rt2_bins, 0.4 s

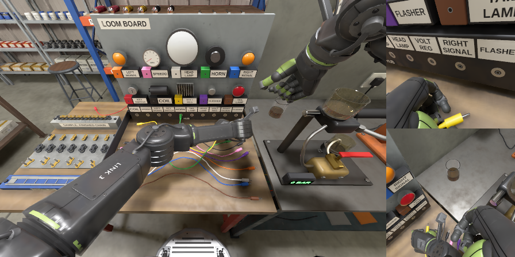R 437 -196 317, 27 56 -78, 41 -80 -44, 11, tips 18 28 106, 17 65 107, 6 44 74, -10 40 66, -21 39 60. L 570 -166 -4, 26 -29 -92, -73 -68 1, 11, tips 18 -29 106, 18 -65 107, 6 -44 74, -10 -40 66, -21 -39 60. Base. Head 0 47. Camera 103 -3 530, 68 0 -73, 0 -100 0

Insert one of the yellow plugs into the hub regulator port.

0 128 128 128 128 128 128 225 128 128 128 128 128 128 128 128 128 128 128 128 128 128 128 127 128 128 128 128 128 249 128 124 128 129 133 128 128 128 128 128 128 128 128 128 128 128 128 128 128 128
